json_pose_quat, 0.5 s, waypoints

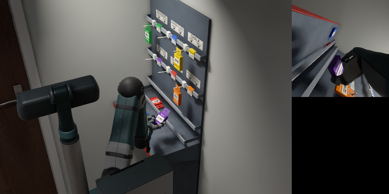R 418 -411 150, 12 -98 -18, 99 12 3, 32, tips 15 15 124, 15 78 125, 6 45 63. Base. Camera -805 343 1287, 72 -40 -57, -50 -86 -3
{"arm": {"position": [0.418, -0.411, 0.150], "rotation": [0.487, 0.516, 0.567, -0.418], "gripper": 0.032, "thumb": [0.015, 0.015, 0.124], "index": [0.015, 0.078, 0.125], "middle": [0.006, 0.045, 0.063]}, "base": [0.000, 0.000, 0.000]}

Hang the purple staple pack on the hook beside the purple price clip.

{"arm": {"position": [0.451, -0.451, 0.227], "rotation": [0.608, 0.366, 0.416, -0.569], "gripper": 0.017, "thumb": [0.016, 0.029, 0.122], "index": [0.017, 0.064, 0.124], "middle": [0.006, 0.046, 0.063]}}
